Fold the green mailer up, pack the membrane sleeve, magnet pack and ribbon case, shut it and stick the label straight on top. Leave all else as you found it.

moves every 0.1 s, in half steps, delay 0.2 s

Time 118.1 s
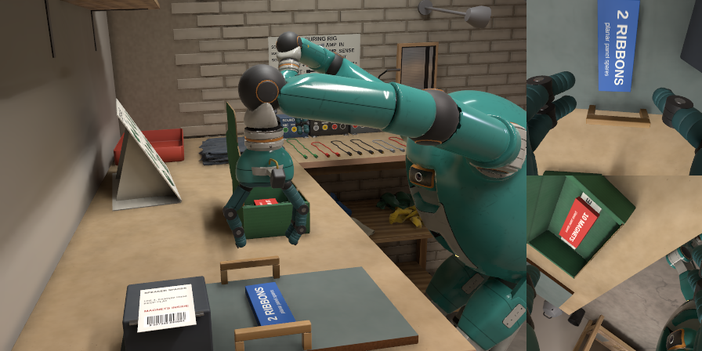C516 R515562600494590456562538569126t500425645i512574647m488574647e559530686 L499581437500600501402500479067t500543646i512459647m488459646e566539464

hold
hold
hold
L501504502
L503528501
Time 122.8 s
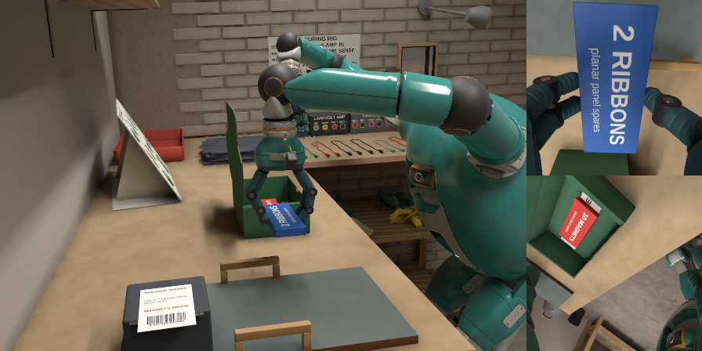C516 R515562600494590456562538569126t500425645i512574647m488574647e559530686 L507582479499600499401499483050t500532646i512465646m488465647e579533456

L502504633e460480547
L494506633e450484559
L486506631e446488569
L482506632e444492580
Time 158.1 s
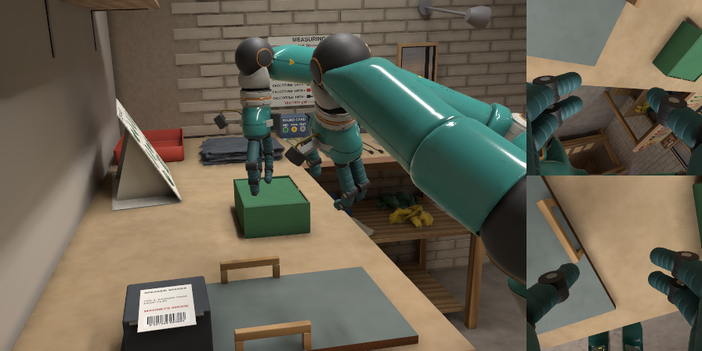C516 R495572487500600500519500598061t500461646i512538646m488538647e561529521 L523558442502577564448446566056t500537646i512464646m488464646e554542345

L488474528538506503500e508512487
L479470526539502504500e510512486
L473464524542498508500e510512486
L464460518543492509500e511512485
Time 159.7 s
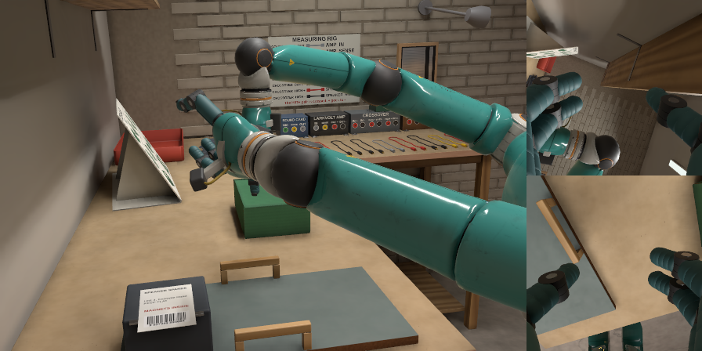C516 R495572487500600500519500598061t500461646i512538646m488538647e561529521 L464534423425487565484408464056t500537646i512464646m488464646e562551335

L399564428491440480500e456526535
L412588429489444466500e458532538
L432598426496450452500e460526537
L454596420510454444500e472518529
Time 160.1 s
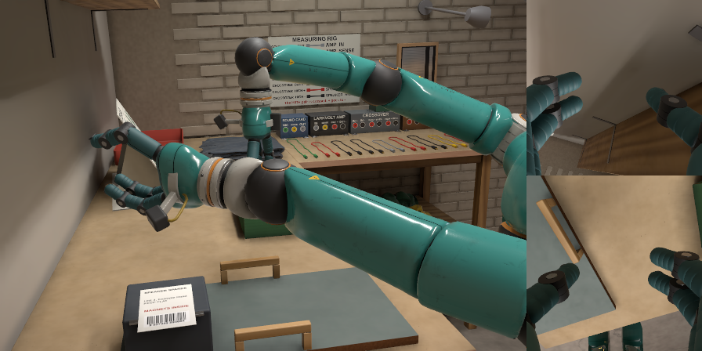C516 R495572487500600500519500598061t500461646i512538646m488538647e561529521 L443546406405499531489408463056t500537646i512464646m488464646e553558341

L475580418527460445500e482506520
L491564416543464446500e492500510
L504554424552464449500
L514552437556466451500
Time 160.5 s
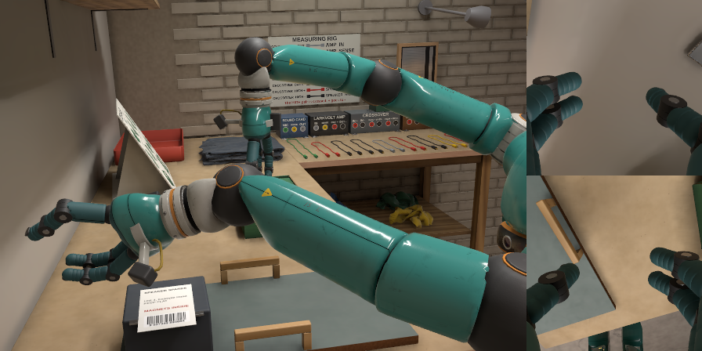C516 R495572487500600500519500598061t500461646i512538646m488538647e561529521 L434568385409541501467428439056t500537646i512464646m488464646e549560345

L525552451556470451500
L530544462556472454500
L536538475556474454500
L540530487554478455500e498492501
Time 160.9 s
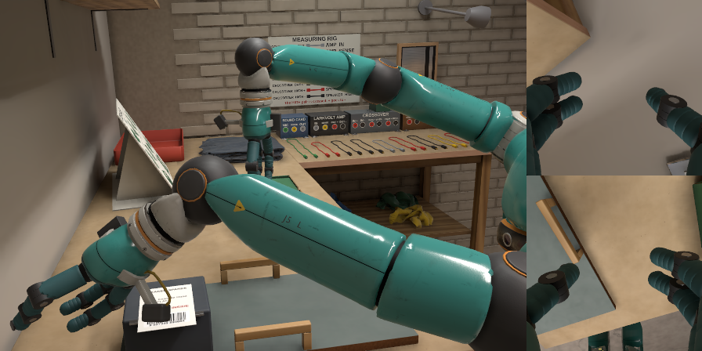C516 R495572487500600500519500598061t500461646i512538646m488538647e561528521 L439578374426567505466468411056t500537646i512464646m488464646e549560346

L540518499552484459500
L541506503552486462500
L540496509549488466500
L538494510548492467500e500496500
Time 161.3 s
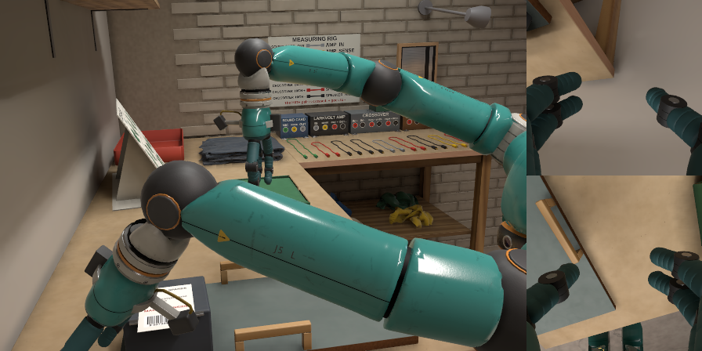C516 R495572487500600500519500598061t500461646i512538646m488538647e561529521 L449585372450581530480523405056t500537646i512464646m488464646e549559346

L537488511546496471500
L534482511542498473500
L533484509539498475500
L530482508536500478500
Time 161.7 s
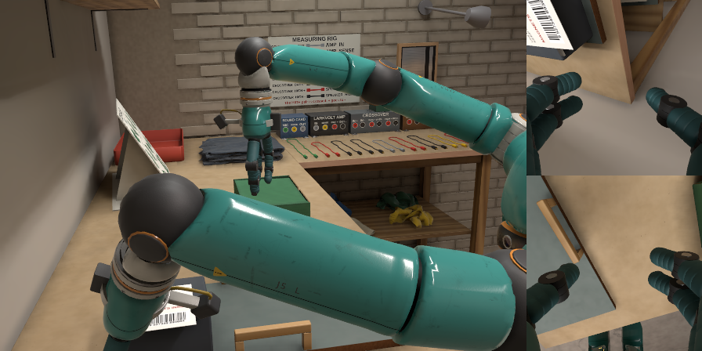C516 R495572487500600500519500598061t500461646i512538646m488538647e561529521 L457583375464577553492554416056t500537646i512464646m488464646e549560345

L528480505532502480500e497502502
L525480505529502482500e500498500
L523480501526502485500e502498499
L522482500521504488500
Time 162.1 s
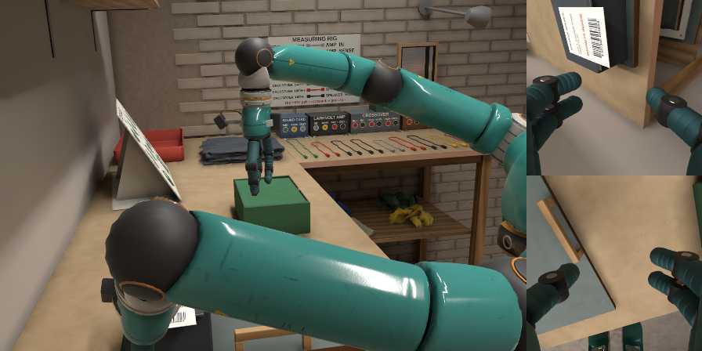C516 R495572487500600500519500598061t500461646i512538646m488538647e561529521 L464578377476563574503577436056t500537646i512464646m488464646e549560345

L516486499518504490500
L512486499517502493500
L510490500511502495500
L506494498507502495500
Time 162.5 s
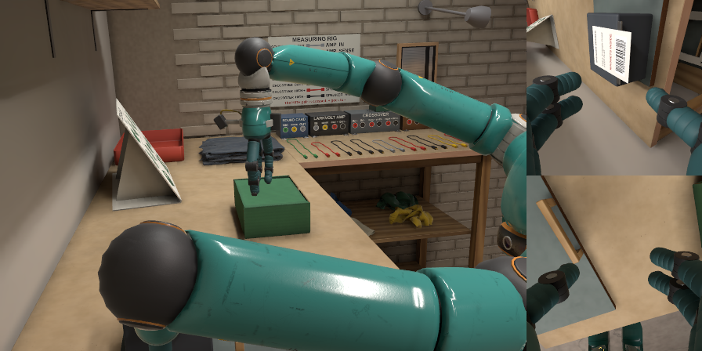C516 R495572487500600500519500598061t500461646i512538646m488538647e561529521 L468574378482553583508585448056t500537646i512464646m488464646e549561345

L503496501
hold
hold
L500504500t500499500i500501500m500501500
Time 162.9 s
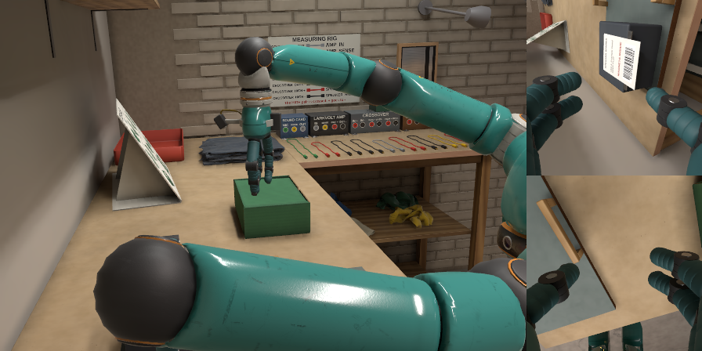C516 R495572487500600500519500598061t500461646i512538646m488538647e561529521 L469573378484550585509586451056t500537646i512464646m488464646e549561346

L496526512501498502500t500490500i500509500m500509500
L491550526t500488500i500512500m500512500
L488564535t500487500i500512500m500512500
L486562539502500499500t500494500i500506500m500510500
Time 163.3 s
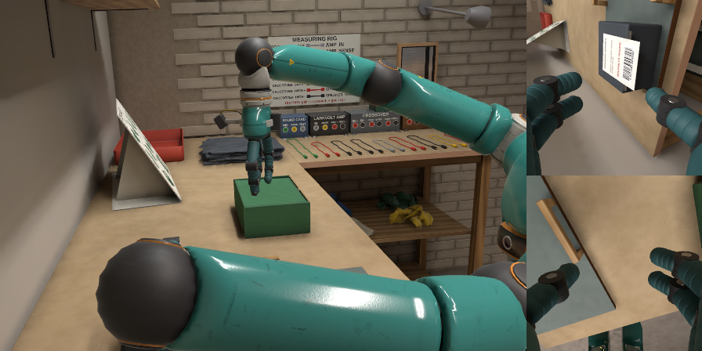C516 R495572487500600500519500598061t500461646i512538646m488538647e561529521 L468579380483550585509587451043t500530646i512470647m488470647e550565344

L487552538t500495500i500505500m500505500
L490538538500498500500t500497499i500502500m500501500e498512501
L492524535t500491497i500506498m500505498e500506500
L496514532t500497499i500501500m500502500
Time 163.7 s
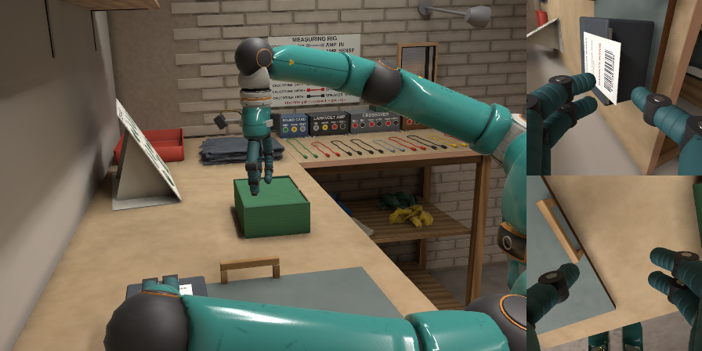C516 R495572487500600500519500598061t500461646i512538646m488538647e561529521 L466589388483550585510587451028t500523646i512477647m488479647e549570345

L496512532t500494498i500504499m500505499
L493508529t500501501i500500501m500499501
L497504517t500504502
Lt500505502
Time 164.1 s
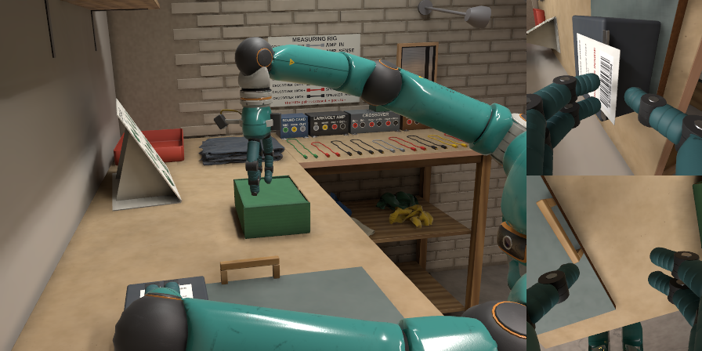C516 R495572487500600500519500598061t500461646i512538646m488538647e561529521 L464593396483550585510587451018t500516644i512481646m488482646e548572347

Lt500503501
L499500498
hold
Lt500495500i500504500m500504500
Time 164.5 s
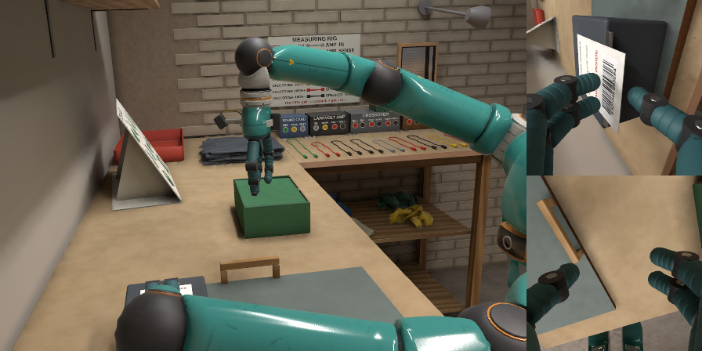C516 R495572487500600500519500598061t500461646i512538646m488538647e561529521 L464593396483550585510587451024t500521646i512480647m488480646e548572347

Li500505500m500505500
Lt500494500i500505500
Lt500494500i500505500m500505500
Lt500495500i500505500m500505500
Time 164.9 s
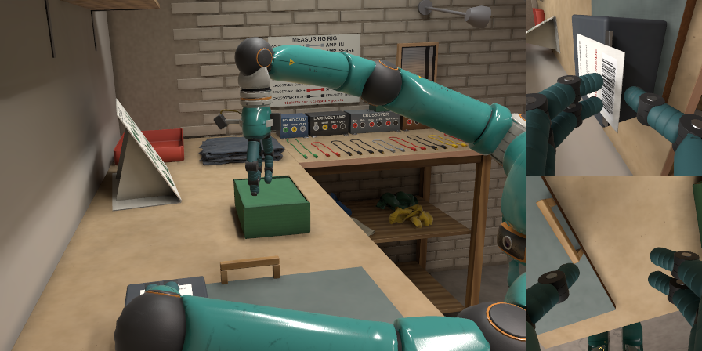C516 R495572487500600500519500598061t500461646i512538646m488538647e561529521 L464593396483550585510587451014t500515646i512485647m488485647e548572347

Lt500495500i500505500m500505500
Lt500495500i500505500m500505500
Lt500495500i500505500m500505500
Lt500495500i500505500m500505500
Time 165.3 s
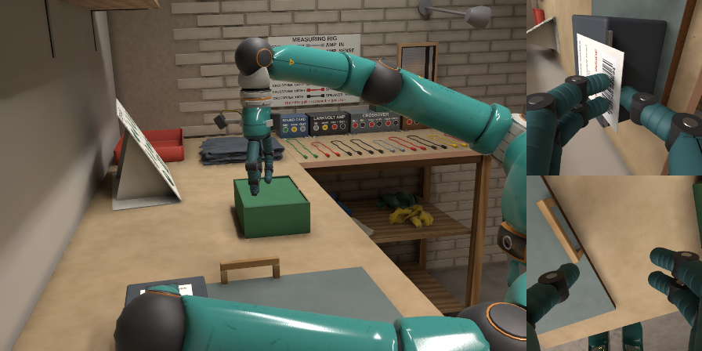C516 R495572487500600500519500598061t500461646i512538646m488538647e561529521 L464593396483550585510587451004t500510646i512490647m488489647e548572347

Lt500499499i500501499m500501499
Lt500495497i500503498m500503498
Lt500491495i500506497m500506497
Lt500489495i500508497m500508497
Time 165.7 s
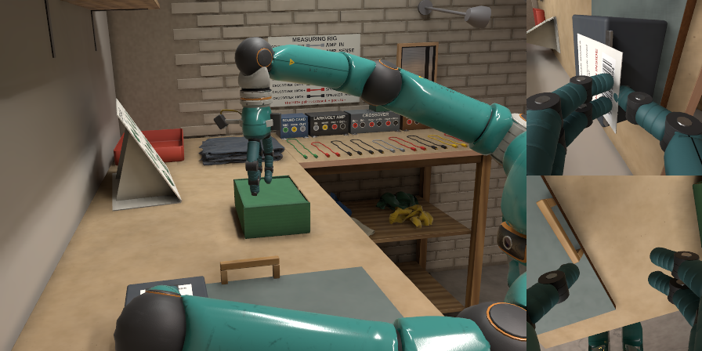C516 R495572487500600500519500598061t500461646i512538646m488538647e561529521 L464593396483550585510587451000t500508645i512491646m488491646e548572347

L500500500i500508497m500508497
L500500500t500491496
L500500500
L500498500
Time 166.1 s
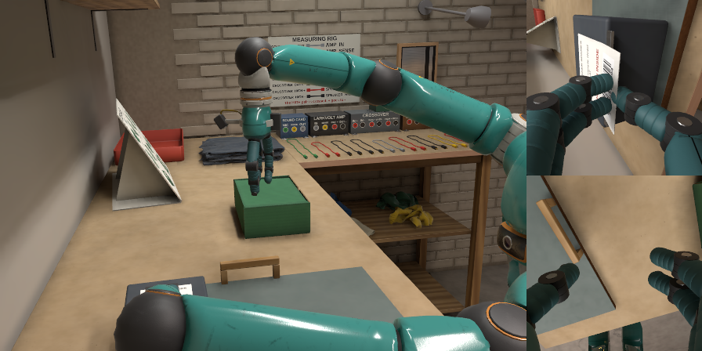C516 R495572487500600500519500598061t500461646i512538646m488538647e561529521 L464593397482550585510587451000t500506645i512491646m488491646e548572347

hold
hold
hold
hold
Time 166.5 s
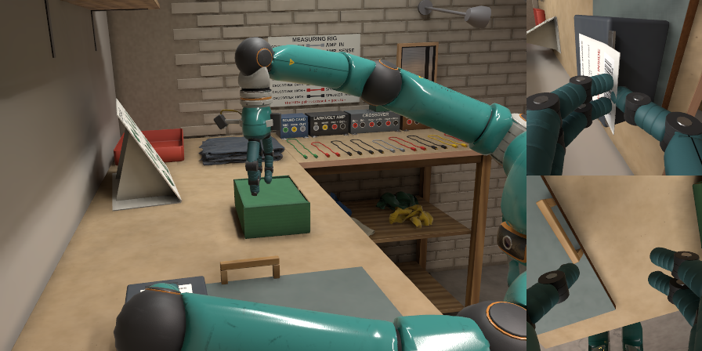C516 R495572487500600500519500598061t500461646i512538646m488538647e561529521 L464592397483550585510587451000t500506645i512492646m488491646e548572347

hold
R504500512500502500500 L501492494
R507500527500504500500 L502484489
R512498538500504500500 L503474483i500509496m500509496
R513498540500506500500 L505464482
R512498543500506500500 L503454483
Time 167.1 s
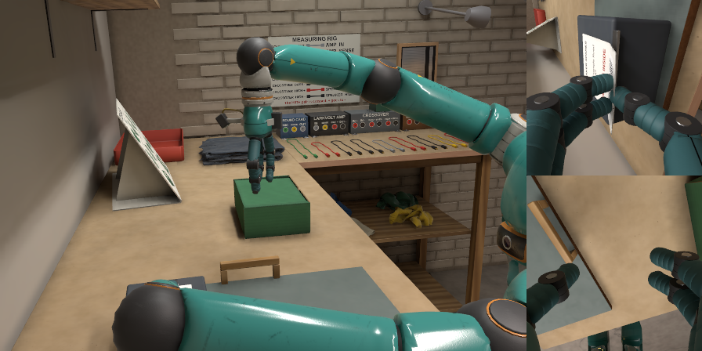C516 R497572493500600500522500598061t500461646i512538646m488538647e562528527 L464588394482550585510587451000t500505644i512492646m488492646e548571346

R511500544500506500500 L501442484
R511500544500506500500 L502432489
R512500543500506500500 L503430493
R512498543499506498500 L504440502
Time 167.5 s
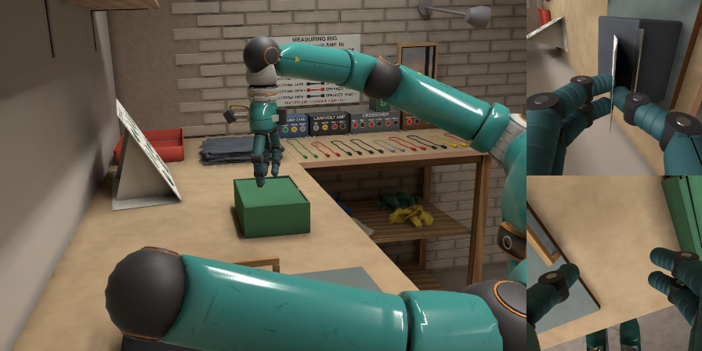C516 R499572503499600500526500596061t500461646i512538646m488538647e565528536 L465575391482550585510587451000t500505644i512492646m488492646e548565347

R512498543 L507454514500498500500
R512500543502504499500 L517472535503494501500e524492471
R511500541502506499500 L529486556504492502500e537496455
R510498539500506500500 L542496575506488501500
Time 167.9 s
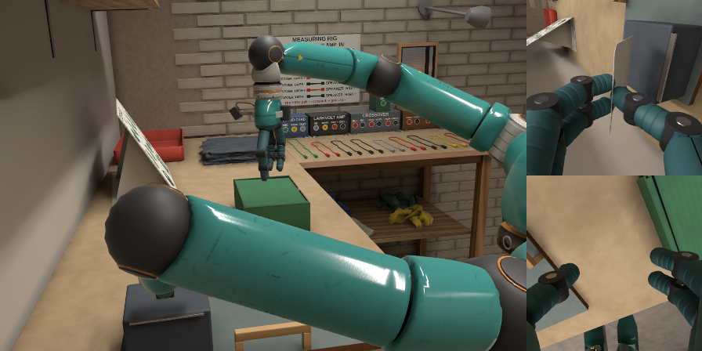C516 R502571512500600500530500595061t500461646i512538646m488538647e568527544 L468566397480549585511587453000t500505644i512492646m488492646e549561346

R510500539500506500500 L550500590507484503500
R510498539500506500500 L557498599508482504500
R511500541500504500500e518494526 L561500609507482503500
R511498541500504500500 L560498612507482503500
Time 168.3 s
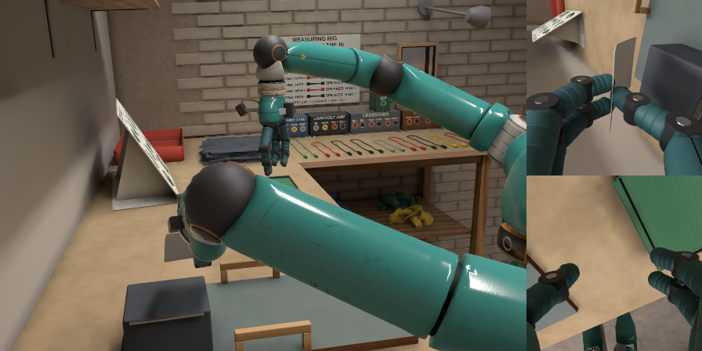C516 R504571520500600500534500594061t500461646i512538646m488538647e571528550 L476566414469545584513589457000t500505644i512492646m488492646e559560335

R512498543500506500500 L560498612508480504500
R512502538500506500500 L555500601508482504500
R508500533500504500500 L549498588507486503500e485474517
R506498530500504500500 L543500580506488501500
